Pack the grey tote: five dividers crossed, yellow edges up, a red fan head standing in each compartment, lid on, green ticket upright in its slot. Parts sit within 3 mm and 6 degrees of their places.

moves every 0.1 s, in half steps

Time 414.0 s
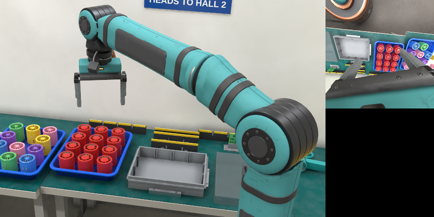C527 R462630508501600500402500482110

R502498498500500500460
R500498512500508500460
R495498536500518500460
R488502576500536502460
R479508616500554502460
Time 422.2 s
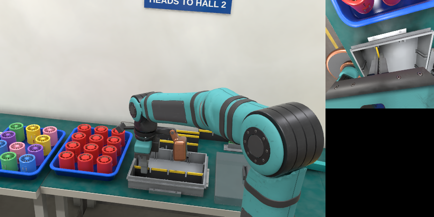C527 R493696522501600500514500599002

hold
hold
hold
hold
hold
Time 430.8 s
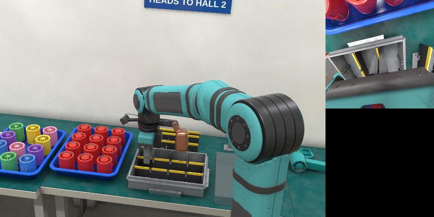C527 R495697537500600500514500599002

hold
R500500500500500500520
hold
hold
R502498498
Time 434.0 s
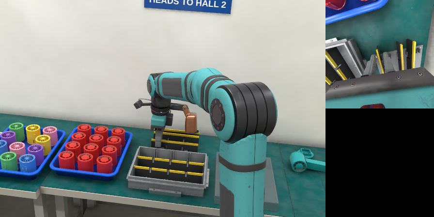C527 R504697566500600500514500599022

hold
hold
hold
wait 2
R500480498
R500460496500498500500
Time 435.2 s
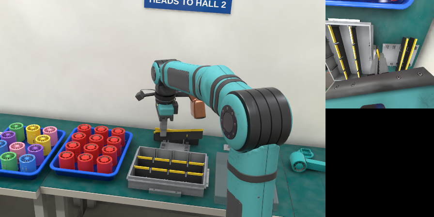C527 R509681555500600500481500598002

R546490389500414500500
R544498387500414498500
R544498387500416498500
R544498387500416498500
R544498389500414500500
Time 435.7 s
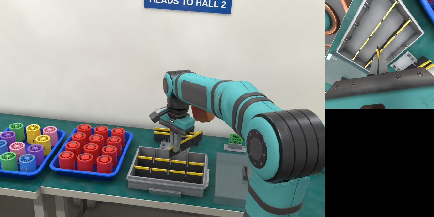C527 R519681530500600500424500565002

R544502389500414500500
R542504395500418500500
R534512415500434500500
R523516443500452500500
R511514472500472500500
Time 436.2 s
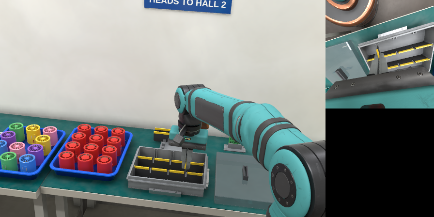C527 R526683511500600500401500517002

hold
R502500496
hold
hold
R500506498
R500516498
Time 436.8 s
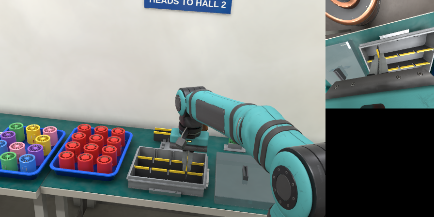C527 R526685510500600500401500514002

R500532498
R500542500
R500548498
R500546498
R500534498
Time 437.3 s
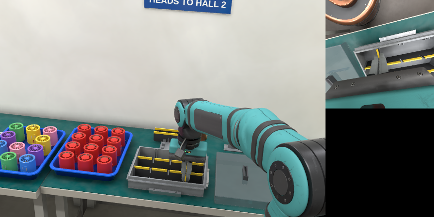C527 R526694510500600500401500514002

R500524498
R500514498
hold
hold
R500498498
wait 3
R500498498500500500520
hold
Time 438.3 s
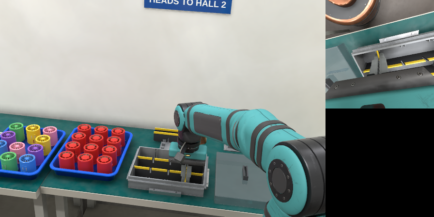C527 R526697510500600500401500514002

hold
hold
hold
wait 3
R502476500
R500452506500504500500
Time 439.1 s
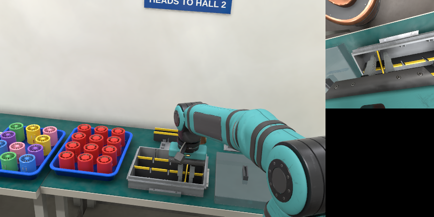C527 R526697510500600500401500514022

R491424534500528500500
R480418570500556500492
R468438613500578500500
R461466639500590500500
R457490653500594502500
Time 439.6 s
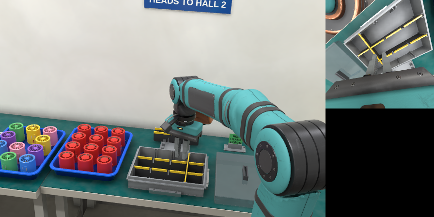C527 R521682528500600500415500553014

R455496655500596502500
R457498655502594502500
R457498653502594500500
R457504653502594500500
R459510645500590500500
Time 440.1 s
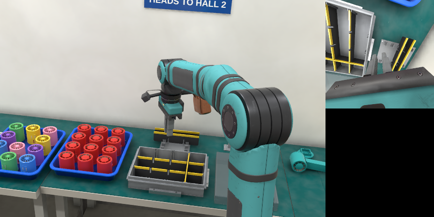C527 R512682563500600501474499597014

R468522615500574502500
R480528574502554502500
R491520534502530500500
hold
R500500502
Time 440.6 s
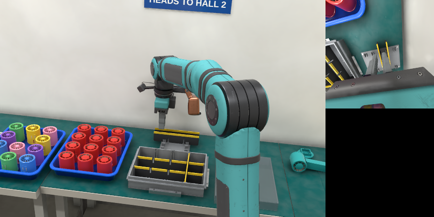C527 R507687580501600501513499599014

hold
hold
R500522496500500502500
R498542494498502502500
R498554494
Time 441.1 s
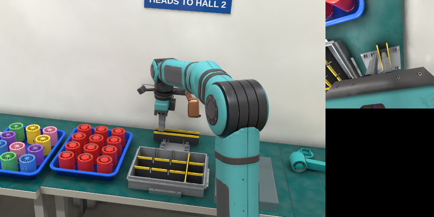C527 R507690580500600500513500599014

R498546496
R500528498
hold
hold
hold
hold
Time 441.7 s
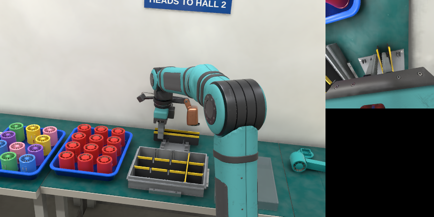C527 R506697580500600500514500599014

hold
R500498498500500500486
hold
hold
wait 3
R502478498
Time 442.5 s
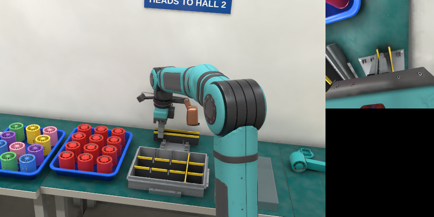C527 R506697580500600500514500599002

R502454498500498500500
R502420490502492500500
R503404474500480500500
R507424434500456500500
R510460396500434500500
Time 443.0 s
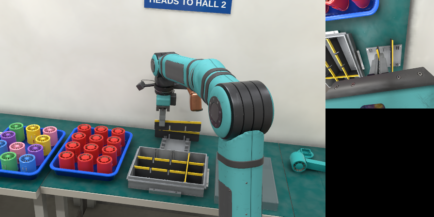C527 R507681573500600500496500600002

R511490370500418500500
R511496364500414498500
R511498364500412498500
R511498364500412500500
R513498364500412500500
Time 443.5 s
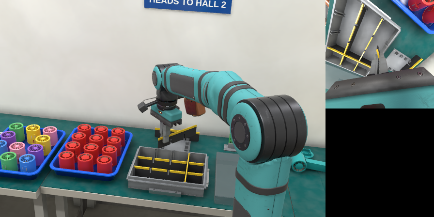C527 R509681543500600500434500575002

R513498364500412500500
R511500364500412500500
R511504370500416500500
R510512398500432500500
R506518430498450500500
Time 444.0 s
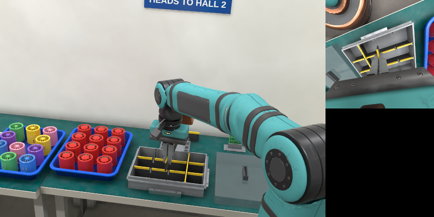C527 R512682515500600501402500522002

R503514466498472500500
R502506486
hold
hold
hold
R500506498
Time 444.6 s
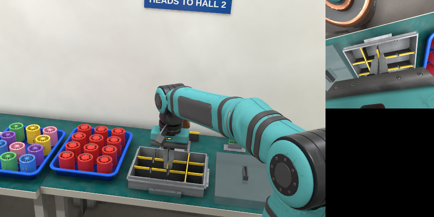C527 R512684512500600500401500513002

R500518498
R500534498
R500542498
R500546498
R500544498
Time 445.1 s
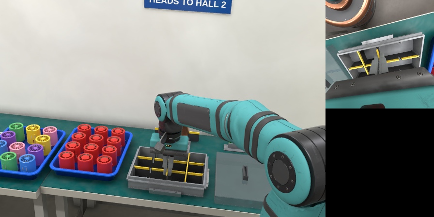C527 R512690512500600500401500514002

R502534498
R502524498
R502512498
hold
hold
R500498498
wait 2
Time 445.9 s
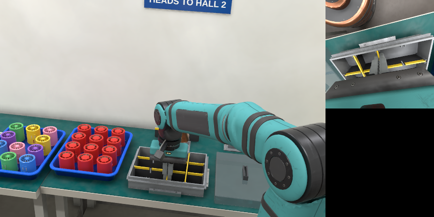C527 R512697512500600499401500514002

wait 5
R500498498500500500520
hold
hold
hold
hold
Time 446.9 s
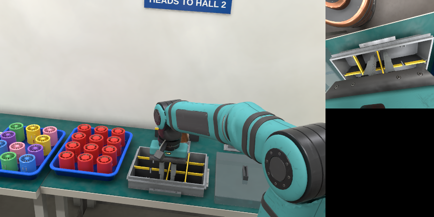C527 R512697512500600499401500514022

hold
hold
hold
R502478502
R500456508500506500500
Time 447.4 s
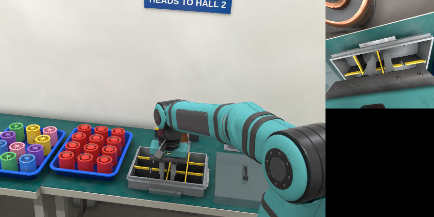C527 R512696512500600499401500514022

R499428532500526500500
R497416562500552500500
R494426598500570500500
R493450622500576500500
R493474636500578500500
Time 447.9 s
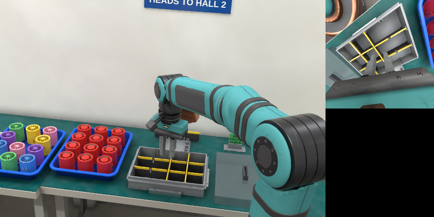C527 R511681528500600500413500549022

R493490640500578500500
R493496640500578500500
R493498640500578500500
R493500640502578500500
R493504640502578500500
